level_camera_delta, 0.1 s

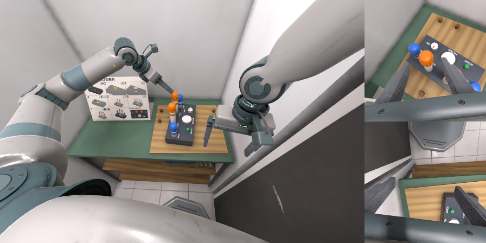R 150 380 193, 0 100 0, -97 0 26, 128. L -81 395 553, 46 82 34, 58 1 -82, 68. Camera 707, 0 78 63, 100 0 0

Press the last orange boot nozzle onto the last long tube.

R499500500 L471478479500501500513
